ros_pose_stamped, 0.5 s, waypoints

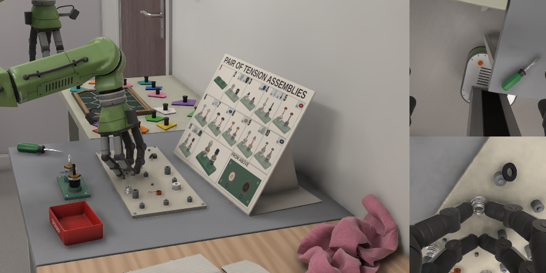R 510 -154 29, 15 -18 -97, 76 65 0, 9, tips 18 -11 146, 18 14 147, -18 7 146, -18 -7 146. L 369 198 201, 0 0 -100, 20 -98 0, 126, tips 18 74 147, 18 -74 147, -18 -74 147, -18 74 147. Base. Camera 261 -1535 587, 28 90 -32, 96 -29 2
right_pose: {position: {x: 0.5101, y: -0.1538, z: 0.0292}, orientation: {x: 0.417, y: 0.901, z: -0.050, w: 0.109}}
right_gripper: {position: 0.0093}
right_thumb: {thumb_x: 0.0183, thumb_y: -0.0113, thumb_z: 0.1463}
right_index: {index_x: 0.0184, index_y: 0.0140, index_z: 0.1465}
right_middle: {middle_x: -0.0184, middle_y: 0.0071, middle_z: 0.1459}
right_ring: {ring_x: -0.0184, ring_y: -0.0065, ring_z: 0.1460}
left_pose: {position: {x: 0.3690, y: 0.1980, z: 0.2012}, orientation: {x: -0.995, y: -0.102, z: 0.002, w: 0.001}}
left_gripper: {position: 0.1261}
left_thumb: {thumb_x: 0.0184, thumb_y: 0.0740, thumb_z: 0.1466}
left_index: {index_x: 0.0184, index_y: -0.0741, index_z: 0.1465}
left_middle: {middle_x: -0.0184, middle_y: -0.0741, middle_z: 0.1465}
left_ring: {ring_x: -0.0184, ring_y: 0.0741, ring_z: 0.1465}
base: {forward: 0.0000, left: 0.0000, turn_left: 0.000}

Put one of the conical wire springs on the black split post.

right_pose: {position: {x: 0.5016, y: -0.1572, z: 0.0551}, orientation: {x: 0.412, y: 0.903, z: -0.053, w: 0.112}}
right_gripper: {position: 0.0000}
right_thumb: {thumb_x: 0.0183, thumb_y: -0.0091, thumb_z: 0.1455}
right_index: {index_x: 0.0184, index_y: 0.0107, index_z: 0.1455}
right_middle: {middle_x: -0.0184, middle_y: 0.0050, middle_z: 0.1457}
right_ring: {ring_x: -0.0184, ring_y: -0.0041, ring_z: 0.1457}
left_pose: {position: {x: 0.3692, y: 0.1980, z: 0.2011}, orientation: {x: -0.995, y: -0.102, z: 0.002, w: 0.001}}
base: {forward: -0.0001, left: -0.0001, turn_left: 0.000}
